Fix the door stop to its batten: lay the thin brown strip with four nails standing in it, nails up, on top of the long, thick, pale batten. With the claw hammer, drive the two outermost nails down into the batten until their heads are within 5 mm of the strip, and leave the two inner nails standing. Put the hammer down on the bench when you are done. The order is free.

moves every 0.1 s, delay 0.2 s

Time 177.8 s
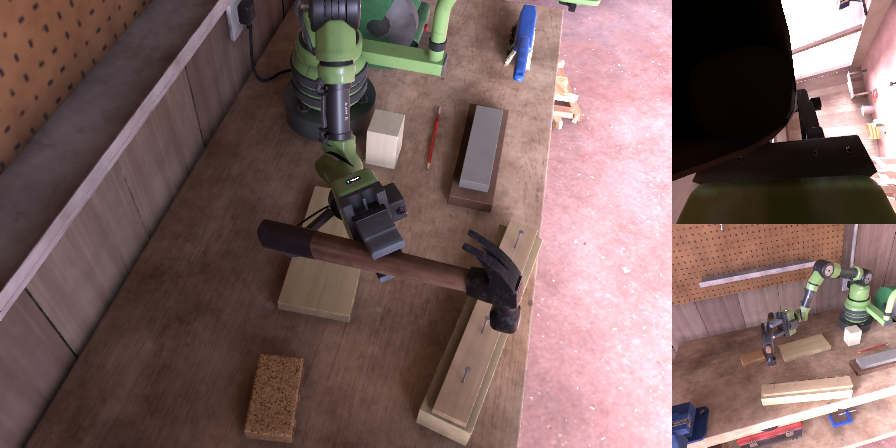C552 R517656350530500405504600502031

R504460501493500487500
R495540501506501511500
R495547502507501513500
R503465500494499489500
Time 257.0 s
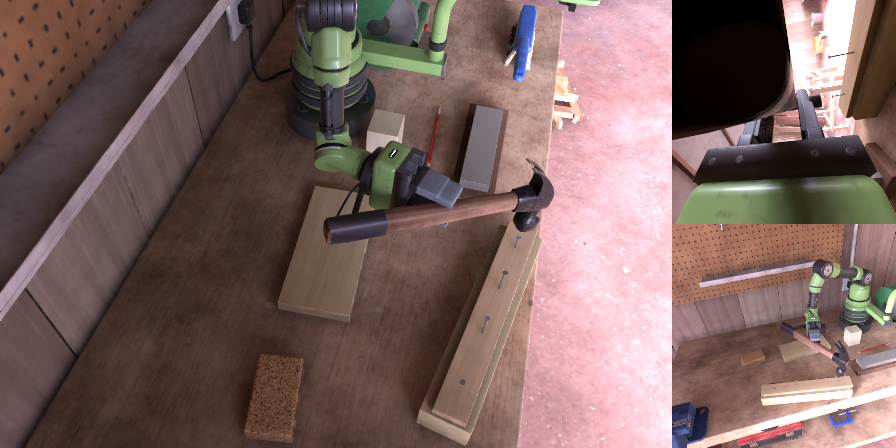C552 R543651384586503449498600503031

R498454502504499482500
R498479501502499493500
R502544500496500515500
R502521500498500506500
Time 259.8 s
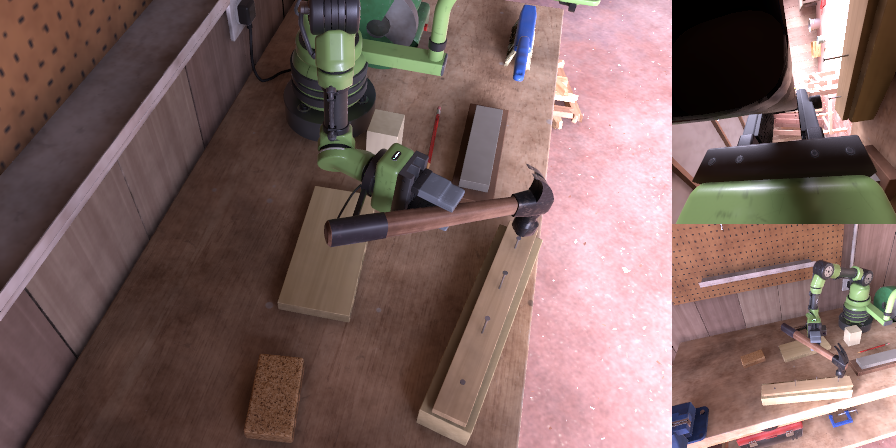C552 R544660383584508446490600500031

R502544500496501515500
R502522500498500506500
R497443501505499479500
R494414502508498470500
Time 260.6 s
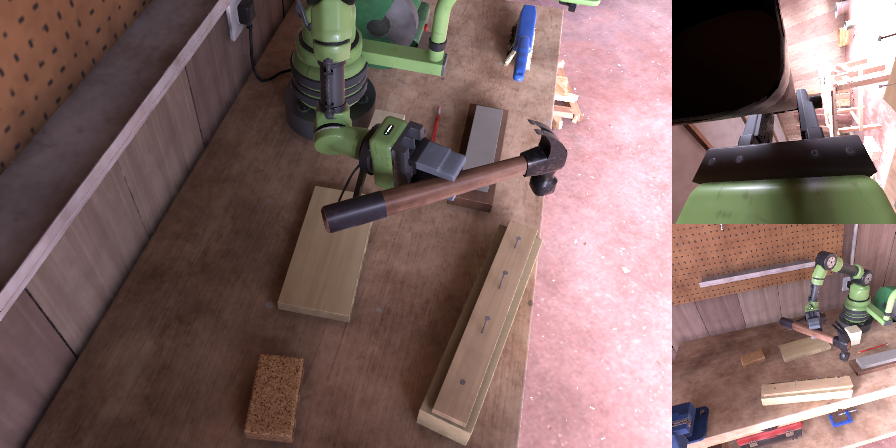C552 R543639384585491448515599508031

hold
R504563498494501521500
R506608498490501537500
R503553500495499518500
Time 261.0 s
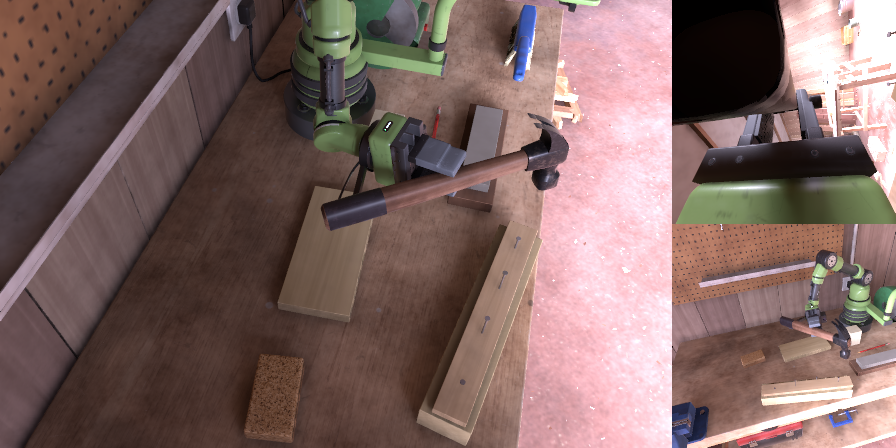C552 R543647383585499447505600505031

R497465503503498486500
R499482502502499493500
R502544500496501515500
R502522500498500507500
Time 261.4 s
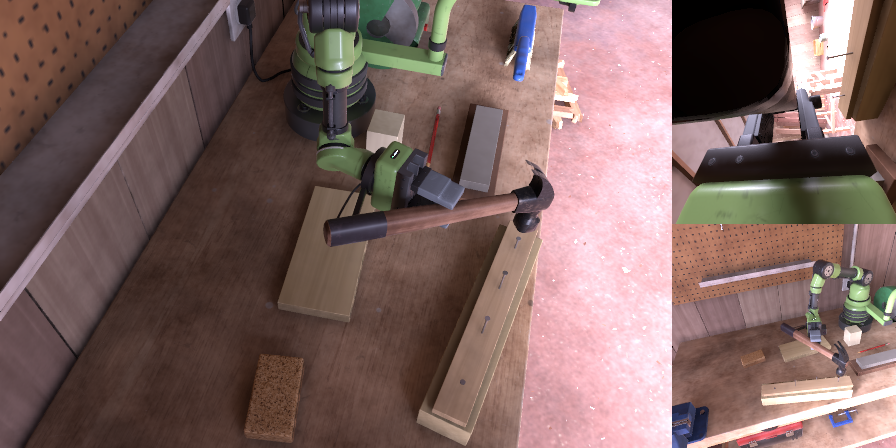C552 R543652384585503447499600503031

R497455501504499483500
R499480501502499493500
R502543500496501514500
R502521500498500506500
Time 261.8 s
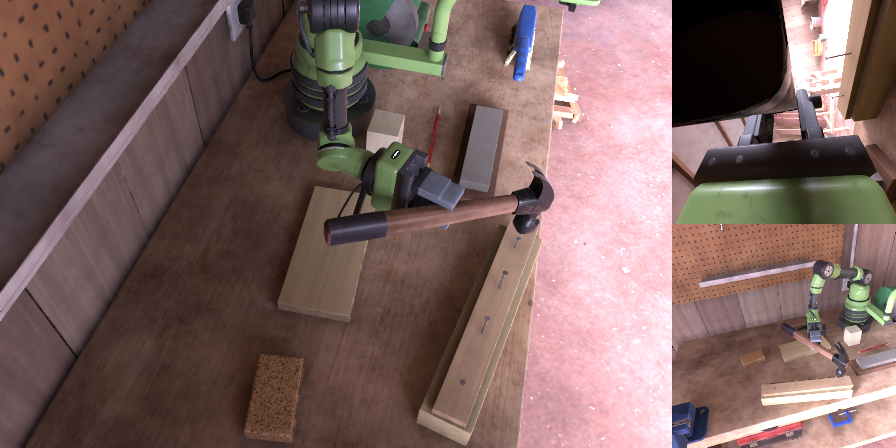C552 R543652383585503447499600503031

R497455502504499483500
R499480501502500493500
R502544500496501515500
R502521500498500506500
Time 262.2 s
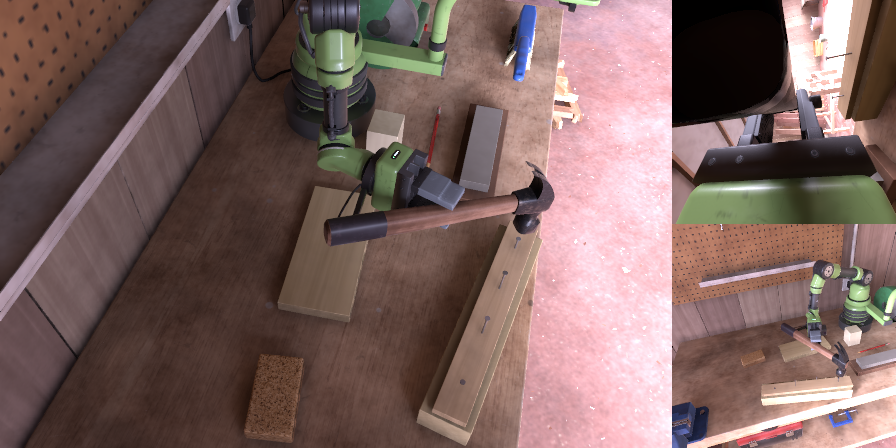C552 R543652384585503447499600503031

R497444501505499479500
R494414502508498470500
R495435501506499476500
R498473501
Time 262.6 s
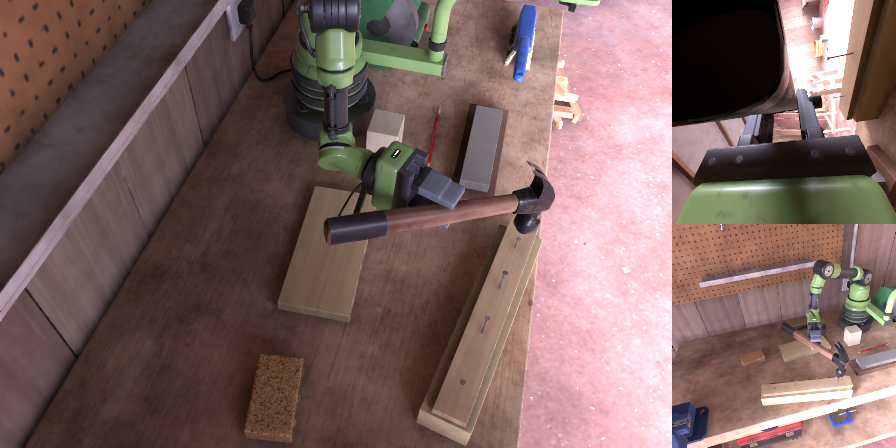C552 R543645384585497447507600505031

hold
hold
hold
R504564498494501522500
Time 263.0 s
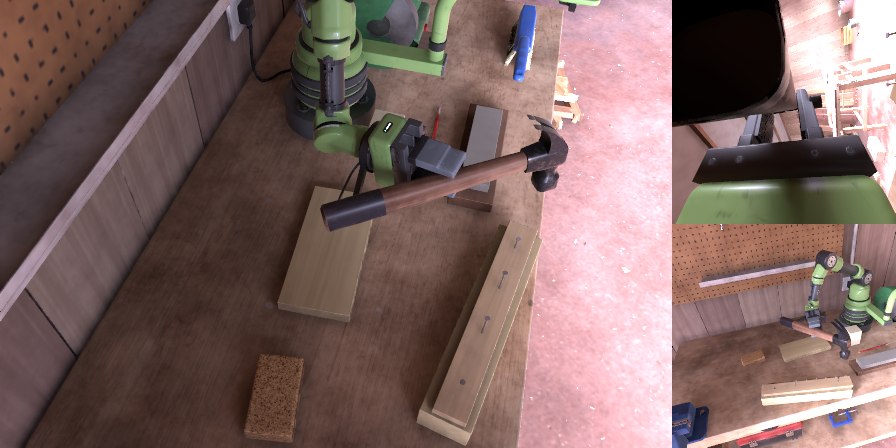C552 R543639384585491447515599508031

R506608498490500537500
R503553501495499517500
R497465503503498486500
R499482502502499493500
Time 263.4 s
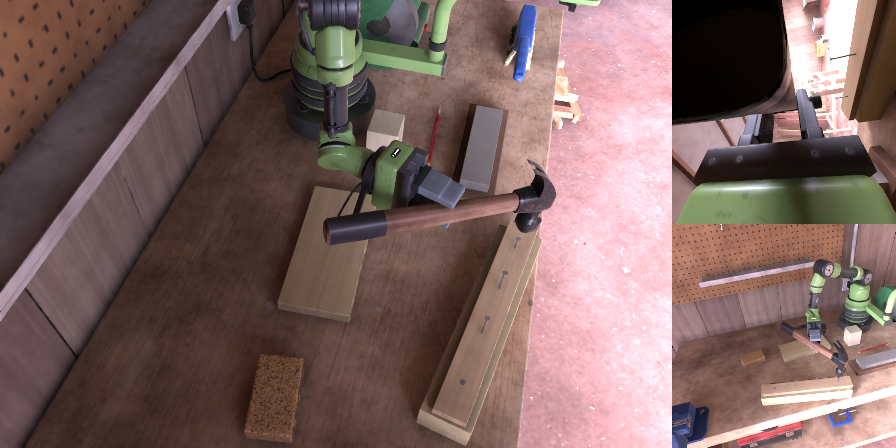C552 R544660383584509447490600501031

R502544500496501515500
R502522500498500506500
R497455502504499483500
R499480501502499493500
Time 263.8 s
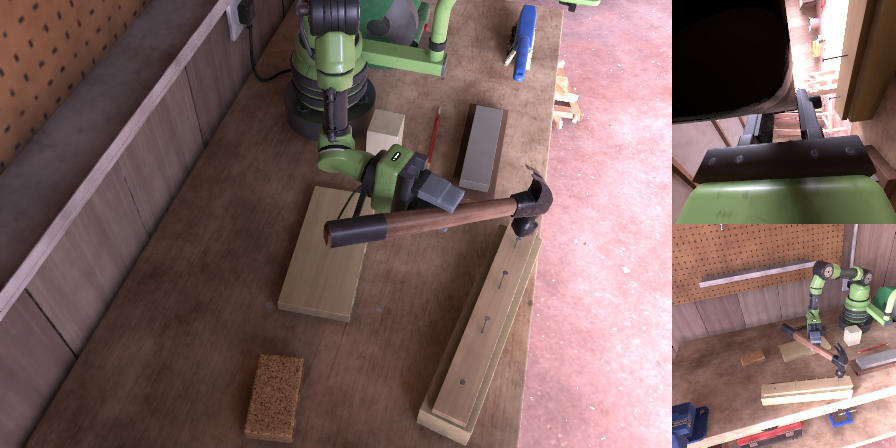C552 R544660383584508447490600500031

R502543499496501515500
R502522500498501506500
R497455502504499483500
R498480501502499493500
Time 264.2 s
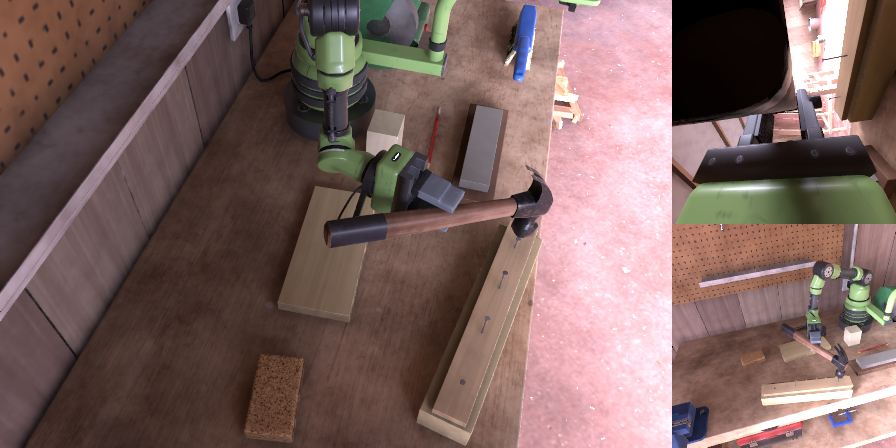C552 R544660383584508447490600500031

R502543499496500515500
R502521500498501506500
R497444502505500479500
R494414503508499470500
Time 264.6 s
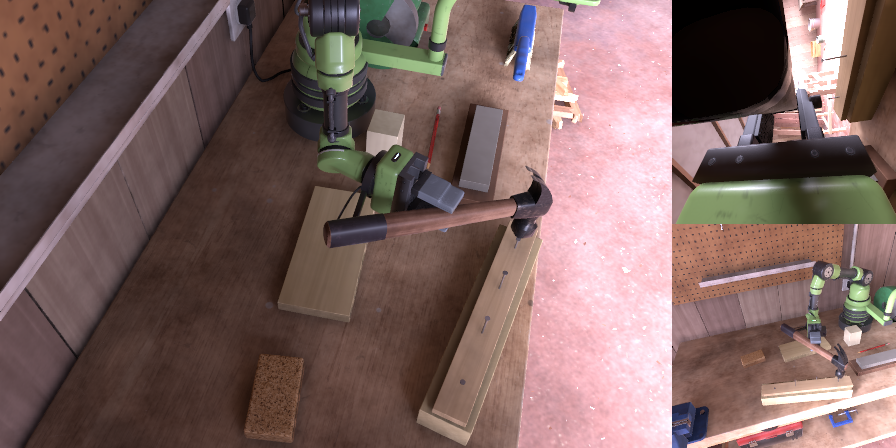C552 R544659384584507447492600501031

R495435501506499476500
hold
R500491500
hold
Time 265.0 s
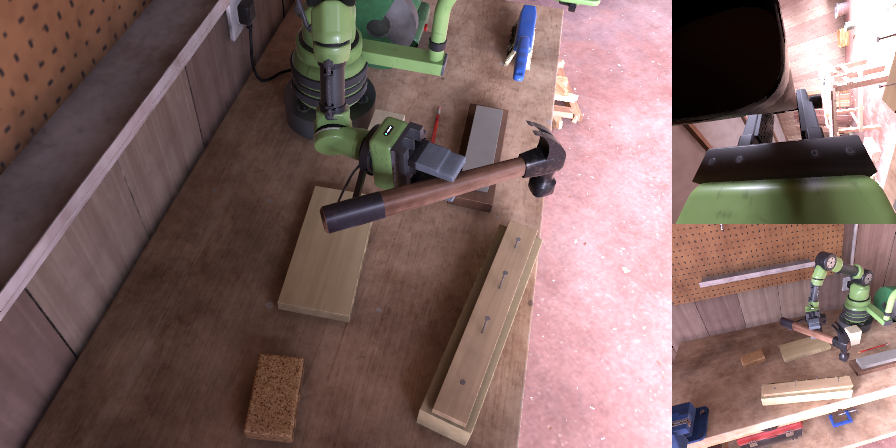C552 R543639384584491447515599508031

hold
R505564498494500521500
R507609498490500537500
R504553500495499517500
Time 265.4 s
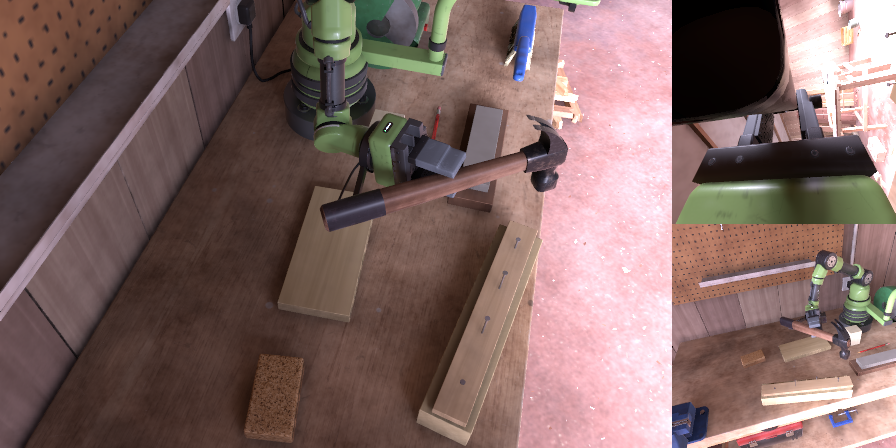C552 R543648383585499447504600505031

R497465503503499486500
R498482502502500494500
R502545500496501515500
R502522500498500506500
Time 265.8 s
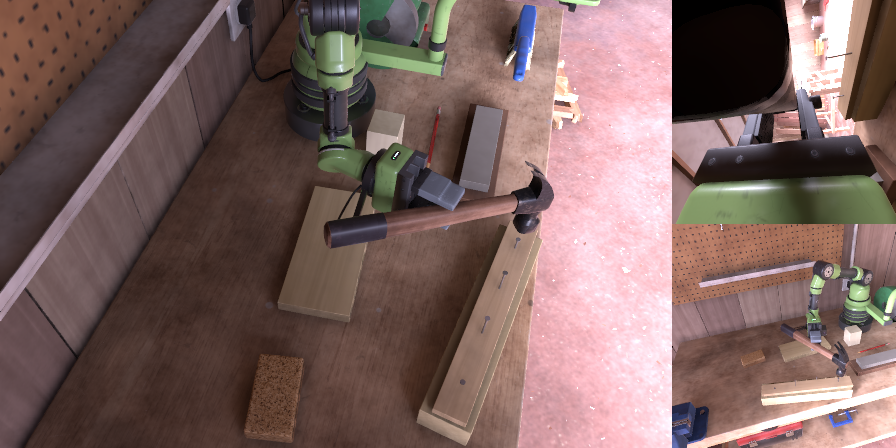C552 R543653384585503447498600503031

R497455502504499482500
R498480501502499493500
R502543499496500515500
R502521500498500506500
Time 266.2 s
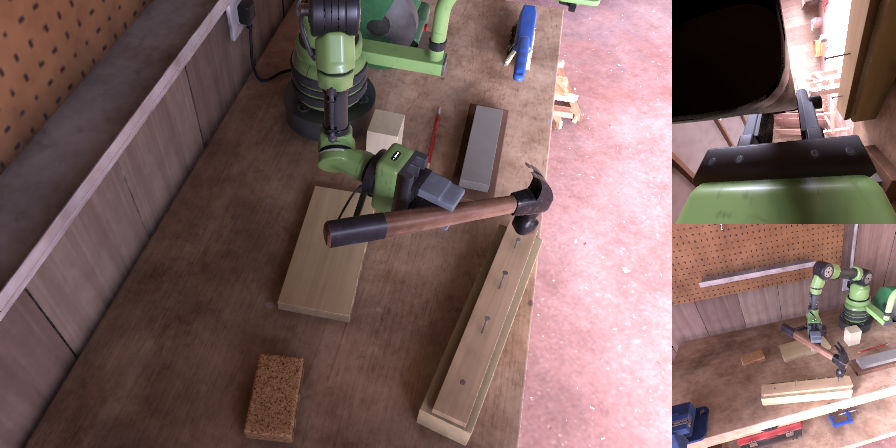C552 R543650384585500447502600503031

R497454502504500482500
R499480501502500493500
R502544499496501515500
R502522500498500507500
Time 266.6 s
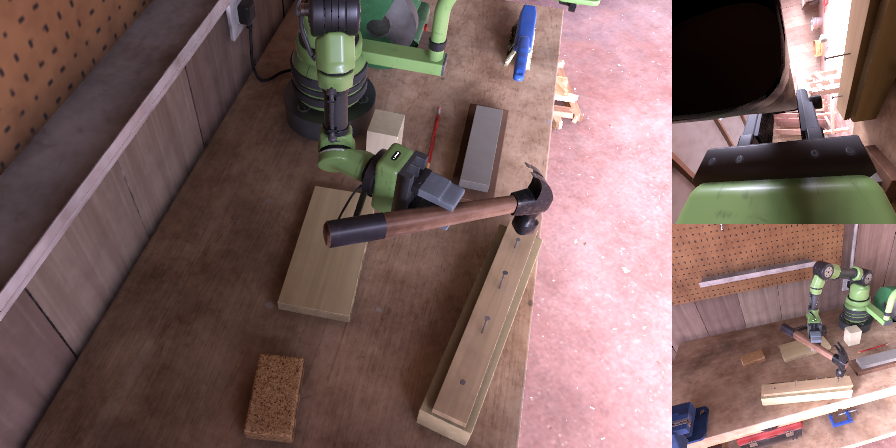C552 R543650384585500447502600503031

R497454502504499482500
R499480501502499493500
R502543500496500515500
R501522500498500506500
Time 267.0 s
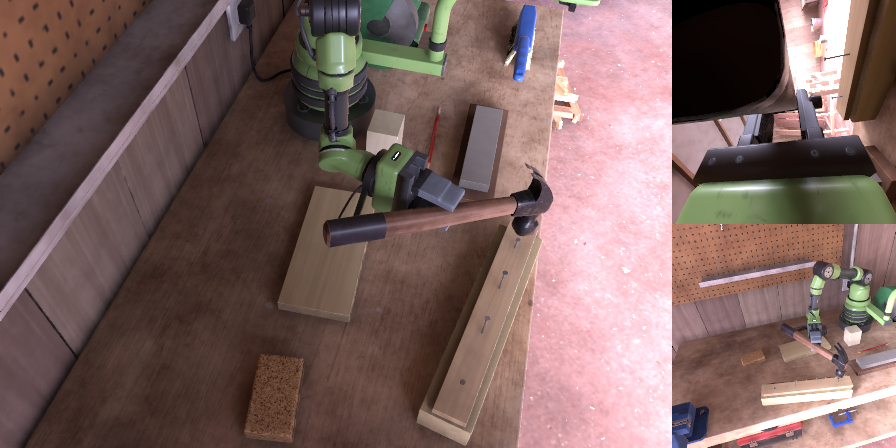C552 R544653384585503447499600503031

R497454501504500482500
R499480501502500493500
R502543500496501515500
R502522500498500507500
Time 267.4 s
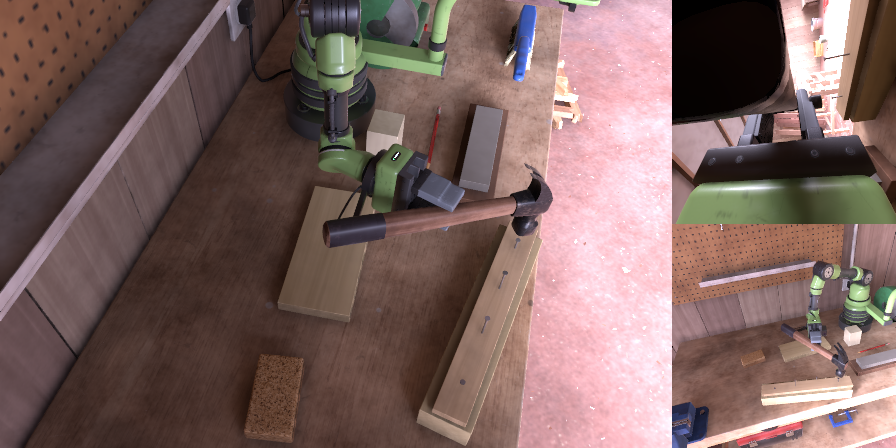C552 R543651384585500447502600503031

R497454501504499482500
R499480501502499493500
R502543500496500515500
R502521500498500506500
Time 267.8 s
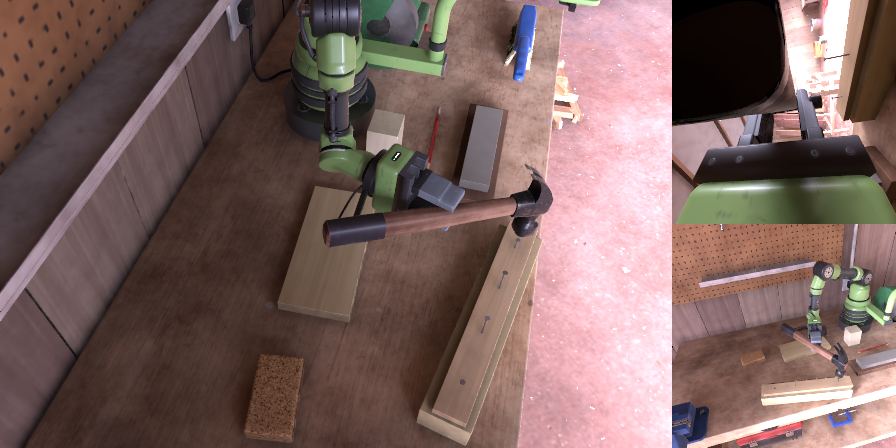C552 R544651384585500447502600503031

R497454501504500482500
R499480501502500493500
R502543500496501515500
R502522500498500507500
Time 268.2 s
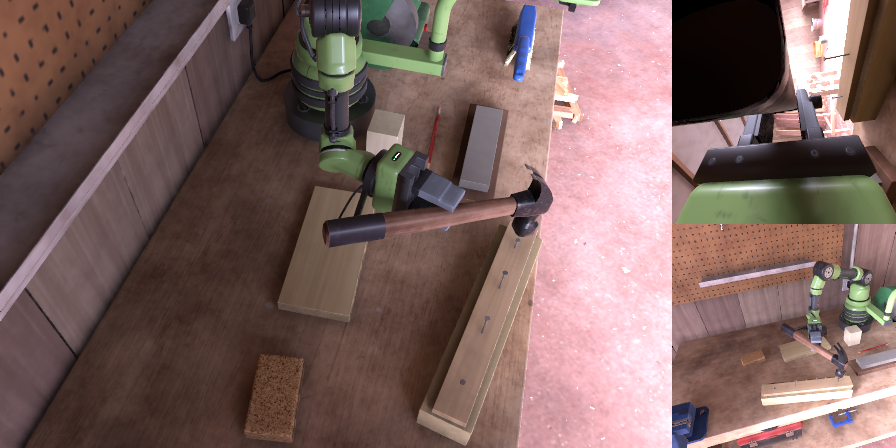C552 R544651384584500446502600503031

R496443500505499478500
R494414501508499469500
R495435501
hold
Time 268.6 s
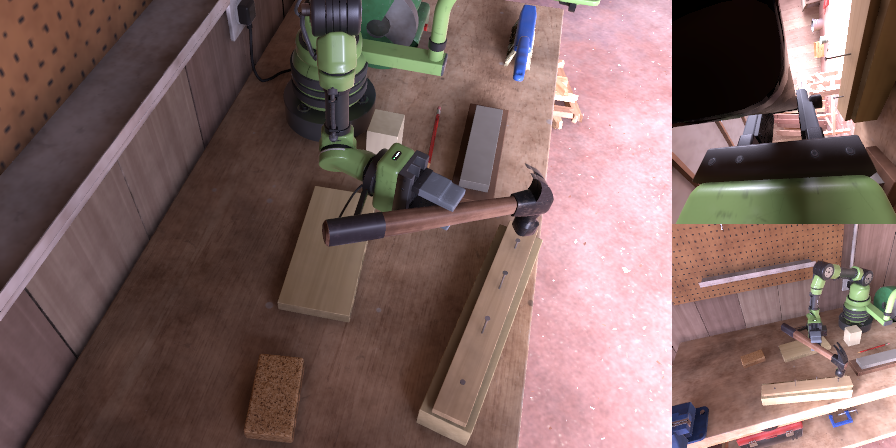C552 R543643384584494446512599506031

hold
hold
hold
R505563499494500521500
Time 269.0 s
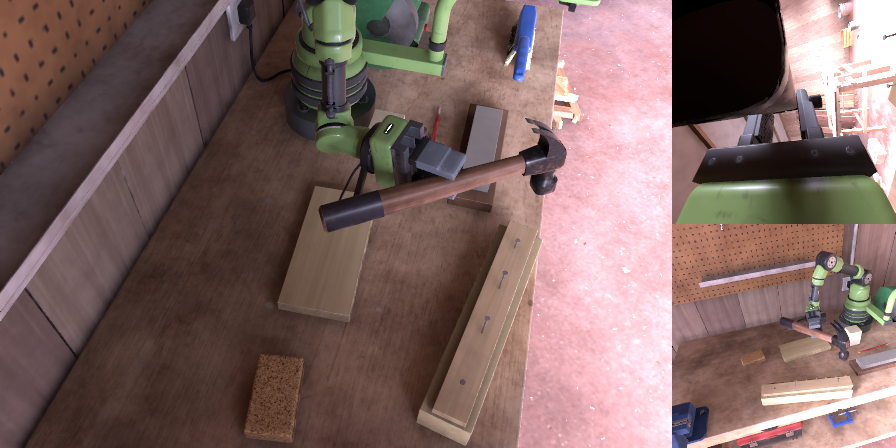C552 R543640384584491446515599507031

R508608499490499537500
R505552501495498517500
R498465503503497486500
R499482502502499494500
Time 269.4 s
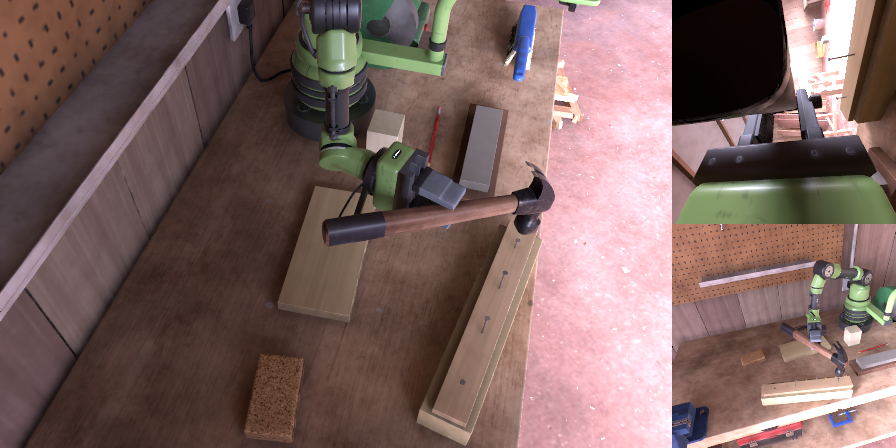C552 R544661383584508447490600500031

R502545500496500515500
R502521500498500507500
R497454502504499482500
R499479501502500493500
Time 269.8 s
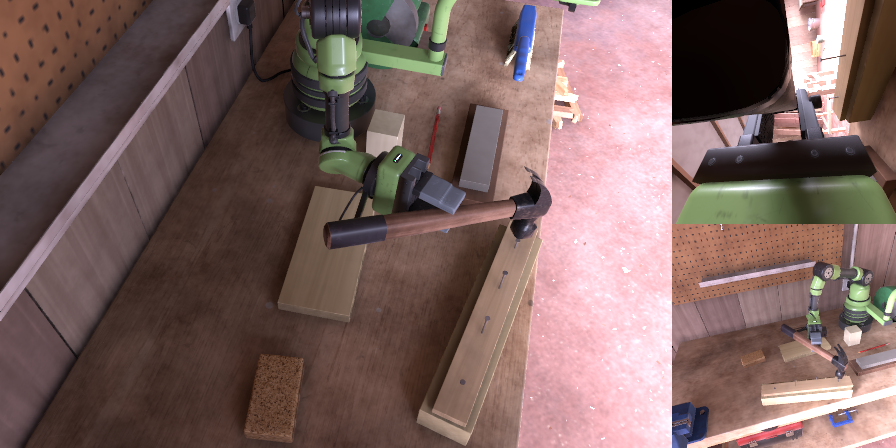C552 R545661383584508447490599500031

R502543500496501514500
R502522500498500506500
R497455501504499483500
R499480501502499494500
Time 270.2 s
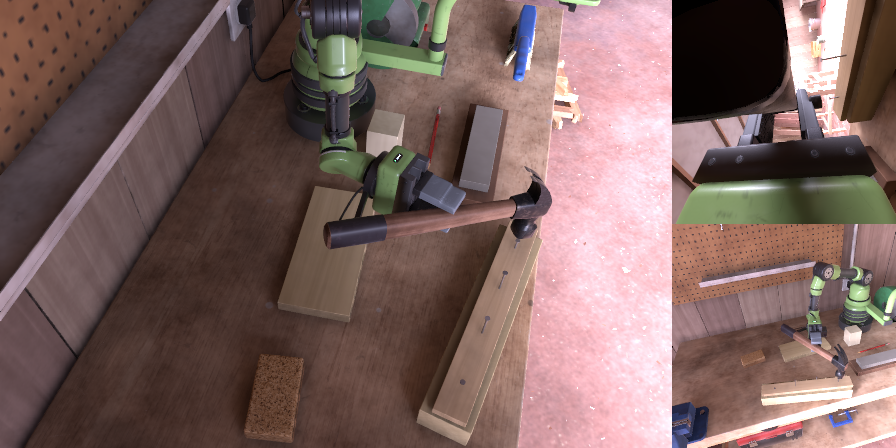C552 R544660384585507447492600500031

R502543500496501515500
R502521500498501506500
R498454501504499482500
R499480501502499493500
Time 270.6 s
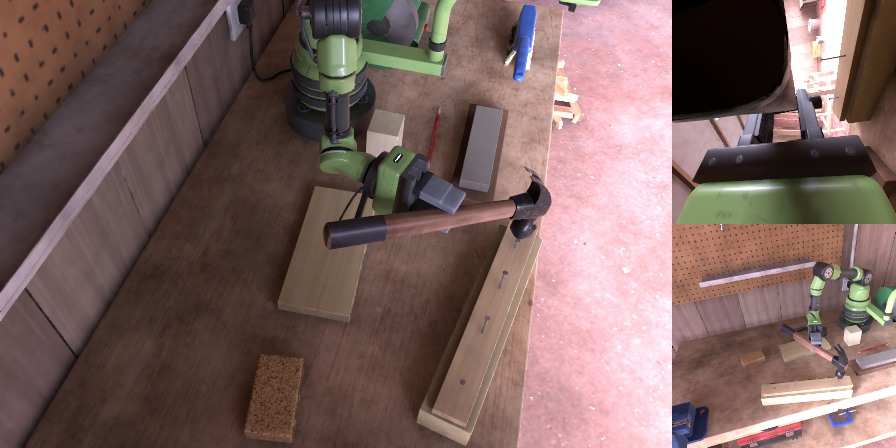C552 R545661384584508446490599500031

R502543500496500515500
R502521501498500507500
R497454501504500482500
R499480501502500493500
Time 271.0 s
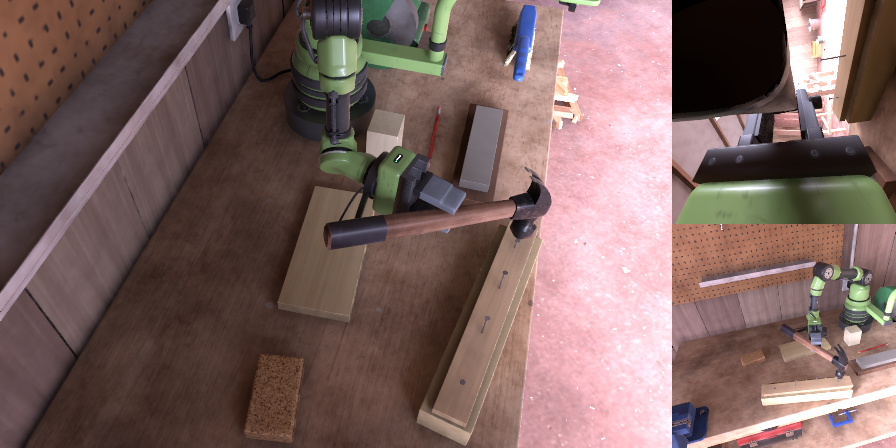C552 R545661384584508447490599499031

R502544500496501514500
R502521500498500506500
R497454501504499482500
R499479501502499493500
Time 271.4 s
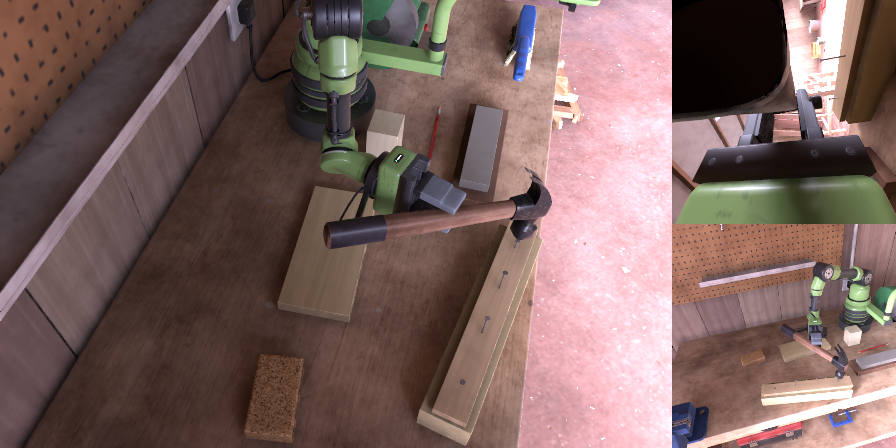C552 R545660384584507447492600500031

R502543500496500515500
R502521500498500507500
R497454501504500483500
R499479501502500493500
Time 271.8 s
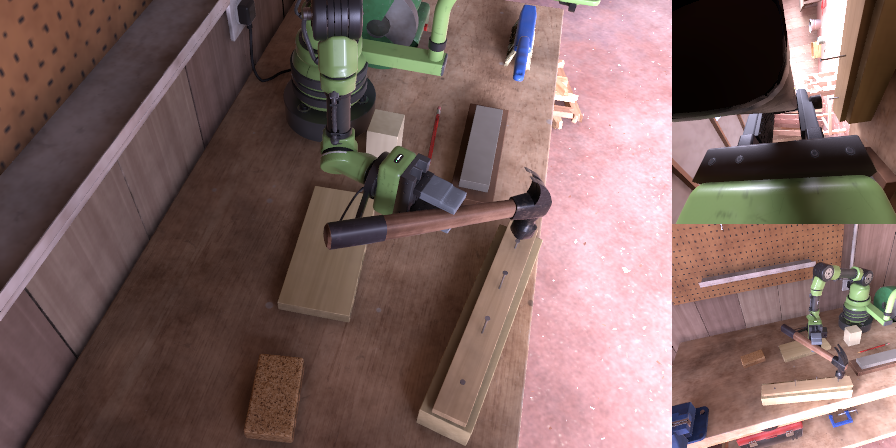C552 R545662384584508446490599499031

R502543500496501515500
R502521500499500506500
R496443501505499478500
R494414501508498469500
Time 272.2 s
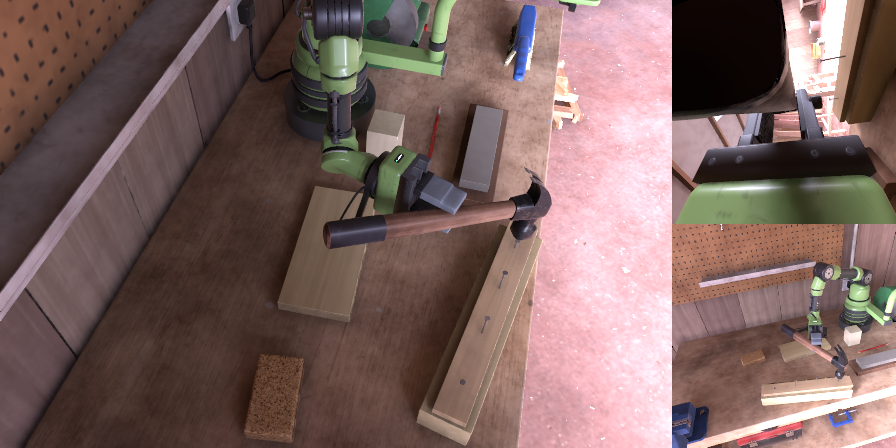C552 R545662384584508446490599499031

R495436501
R498473501
hold
hold
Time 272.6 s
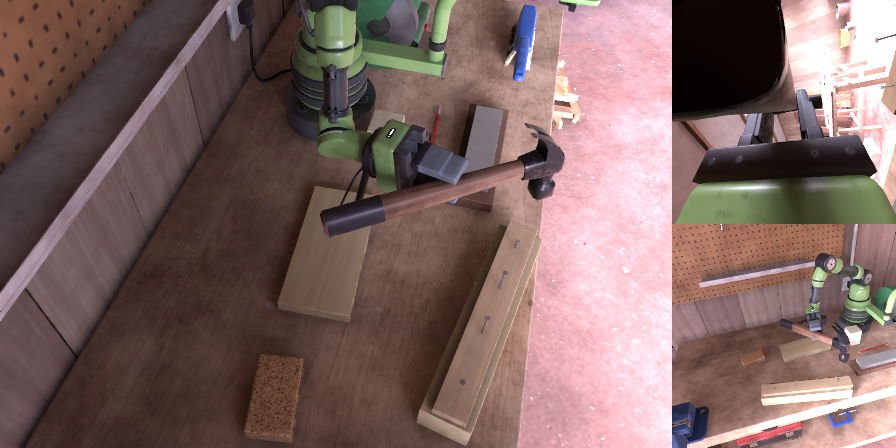C552 R543641384584491447515599507031

hold
R505565498494501521500
R508610498490501537500
R505554501496500518500
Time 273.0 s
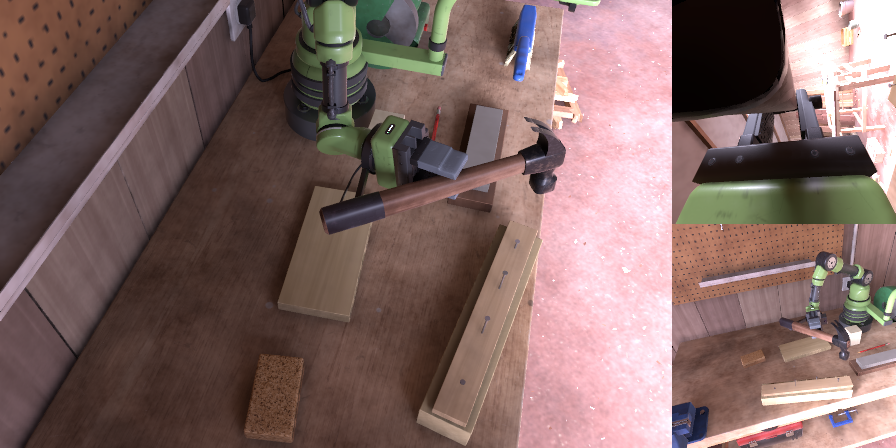C552 R544649383584498446504600503031

R498466503504499487500
R499483502502499494500
R502544500496500515500
R502521501498500506500
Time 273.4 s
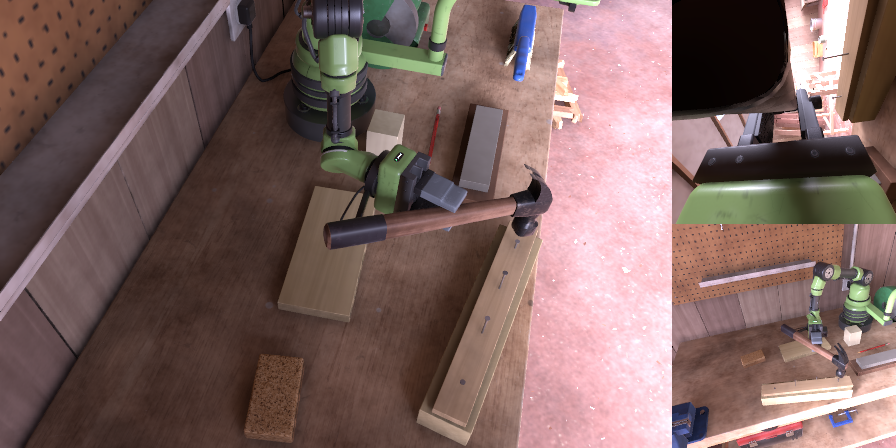C552 R544652384585501447501600503031

R497455502504499482500
R499480501502500493500
R502543499496501515500
R502521500498500506500
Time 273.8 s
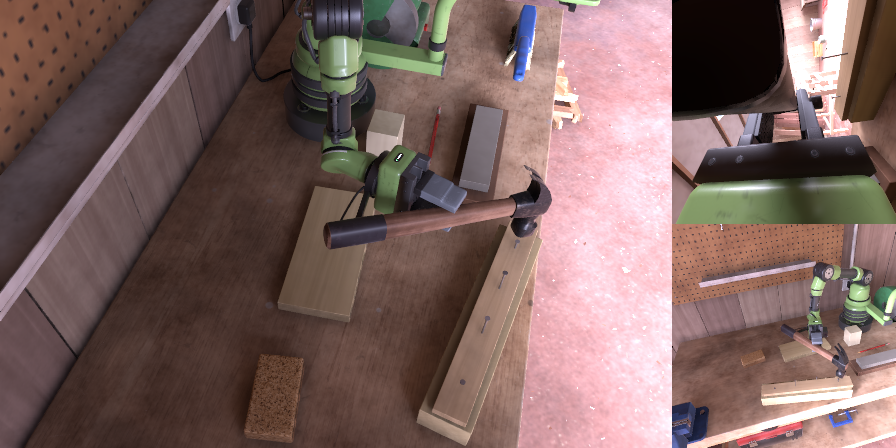C552 R544652384585501447501600503031

R498455502504499482500
R499480501502499493500
R502543499496500515500
R502521500498500506500
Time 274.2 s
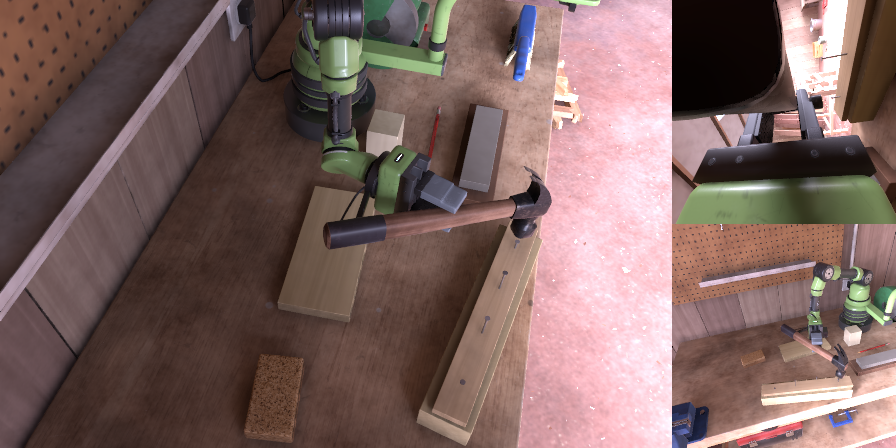C552 R545652384585501447501600503031

R497454501504500483500
R498480501502500493500
R502542500496501515500
R502521501498500506500
